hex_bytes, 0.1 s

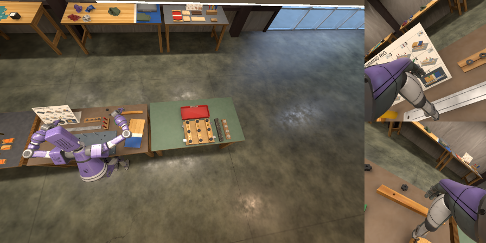R -716 1582 763, 0 100 -1, -1 1 100, 87, tips 15 -3 125, 21 97 126, 4 101 125, -12 99 122. L -1433 1608 580, 0 100 0, 27 0 -96, 93, tips 15 7 124, 21 -101 125, 4 -102 125, -12 -102 122. Base. Camera 1795, 7 92 39, 100 -7 0

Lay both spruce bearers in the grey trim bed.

7D78C28F58077FF7DD28A8018178027FF7DD8028007F08008008008006997E983B7FF8076DA22A80079881A80084C80E80081E80080181A800800800800
